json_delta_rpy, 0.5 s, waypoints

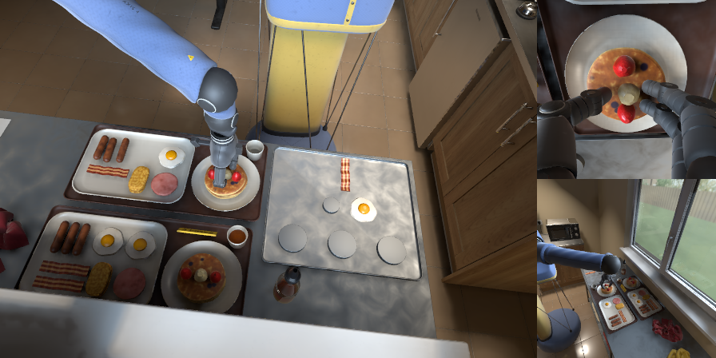R 588 -299 70, -2 0 -100, -98 17 2, 41, tips 0 -32 176, 15 31 178, -15 31 178. Base. Camera 1116 -227 938, -51 6 -86, -1 100 7

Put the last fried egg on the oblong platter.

{"arm": {"position": {"x": -0.6, "y": 0.2, "z": 30.9}, "rotation": {"roll": -0.1, "pitch": -0.3, "yaw": -0.8}, "thumb": {"thumb_x": 0.0, "thumb_y": -0.6, "thumb_z": -0.2}, "index": {"index_x": 0.0, "index_y": 0.3, "index_z": -0.6}, "middle": {"middle_x": 0.0, "middle_y": 0.6, "middle_z": 0.0}}, "base": {"forward": 0.0, "left": -0.1, "turn_left": 0.0}}
